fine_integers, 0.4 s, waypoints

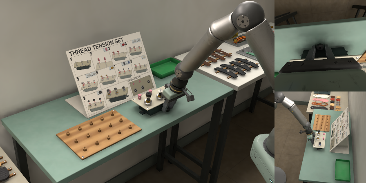R 408 -366 870, 17 -24 -95, 83 56 0, 34. Base. Camera 745 866 1685, -13 -85 -50, -99 13 4
40773,-36584,86980,13467,25316,-2016,3397,0,0,0

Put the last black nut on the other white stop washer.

40746,-36626,86976,13465,25309,-2018,1797,1,0,-2
